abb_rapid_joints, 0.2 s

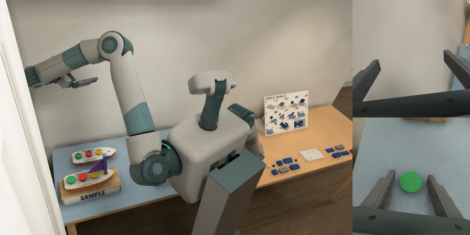R joints -6 39 -45 122 -148 40 -15, 355 -57 18, 35 67 -66, 89 -46 1, 64. L joints 135 -13 137 98 101 110 -156, 668 160 640, 31 -91 -28, -90 -18 -41, 128. Torso joints 864. Camera -400 641 1317, 54 -56 -63, -65 -75 11
T_ROB_R: MoveAbsJ [-6.4,39.1,-45.5,122.1,-148.4,39.8,-14.7], vmax, fine, tool0;
T_ROB_R: g_MoveTo 64.1;
T_ROB_L: MoveAbsJ [134.9,-12.9,136.5,98.3,101.0,109.9,-156.3], vmax, fine, tool0;
T_ROB_L: g_MoveTo 128.0;
Set_torso [864.3];

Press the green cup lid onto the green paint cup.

T_ROB_R: MoveAbsJ [-6.4,39.0,-45.4,122.0,-148.5,39.9,-14.7], vmax, fine, tool0;
